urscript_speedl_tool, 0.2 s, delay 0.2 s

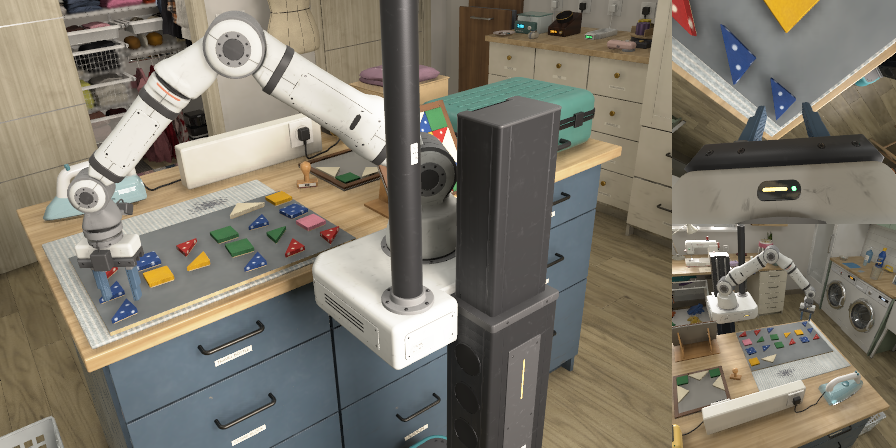R -472 623 1010, 1 100 0, 100 -1 -9, 51. Base. Camera 683, -3 45 89, 100 8 0

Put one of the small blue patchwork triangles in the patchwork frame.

speedl(in_tool([0.012, 0.004, 0.077, 0.00, 0.00, 0.00]), a=5)
rq_move(136)
set_base([0.000, 0.000, 0.00])
